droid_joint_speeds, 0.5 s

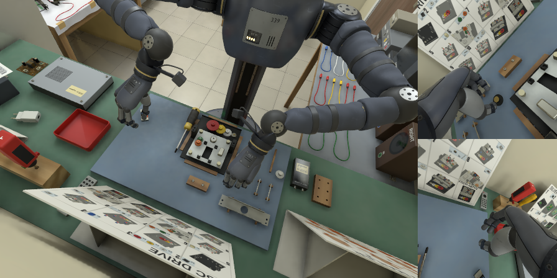R joints 110 59 -109 120 61 -84 93, 520 -283 164, 0 0 -100, 87 -50 -1, 20, tips 15 30 124, 24 64 125, 6 65 125, -10 40 66, -21 39 60. L joints 89 30 -104 103 49 -54 67, 569 30 60, 5 -2 -100, -92 40 -5, 17, tips 15 -25 124, 15 -69 125, 6 -44 74, -10 -40 66, -22 -39 60. Torso joints 656. Camera 869 -32 708, -54 -6 -84, -26 96 10

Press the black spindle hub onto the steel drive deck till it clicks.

[0.00, 0.00, 0.00, 0.00, 0.00, 0.00, 0.00, 0.79, 0.000, 0.000, 0.000, 0.000, 0.000, 0.000, 0.000, 0.000, 0.000, 0.000, 0.000, 0.000, 0.000, 0.000, 0.000, -0.06, 0.00, -0.01, -0.03, -0.07, 0.02, 0.05, 0.83, 0.000, 0.000, 0.000, 0.000, 0.000, 0.000, 0.000, 0.000, 0.000, 0.000, 0.000, 0.000, 0.000, 0.000, 0.000, 0.000]
